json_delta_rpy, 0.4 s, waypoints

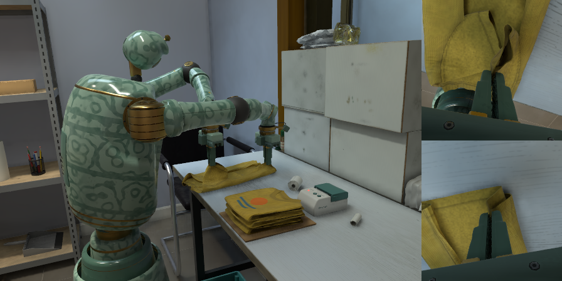R 641 17 798, 0 1 -100, 13 -99 -1, 3. L 385 1 842, -1 0 -100, 12 -99 0, 4. Base. Camera -52 -1160 1228, 34 91 -24, 93 -37 -6

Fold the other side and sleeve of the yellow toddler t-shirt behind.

{"right": {"position": {"x": -0.7, "y": 13.3, "z": -9.9}, "rotation": {"roll": 0.6, "pitch": -0.4, "yaw": 0.1}, "grip": 0.05}, "left": {"position": {"x": -3.9, "y": 29.6, "z": -24.5}, "rotation": {"roll": -0.1, "pitch": -0.4, "yaw": -0.2}, "grip": 0.06}, "base": {"forward": 0.0, "left": 0.3, "turn_left": 0.0}}
